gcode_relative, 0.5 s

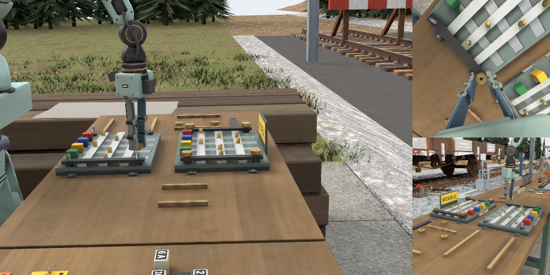R 416 0 87, -1 0 -100, 43 90 -1, 28. Base. Camera 573 -1440 439, 2 97 -24, 100 -2 -2

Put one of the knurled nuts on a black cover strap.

G91 G1 X-1.6 Y-1.0 Z-6.5 A0.0 B0.0 C0.0 S19.5
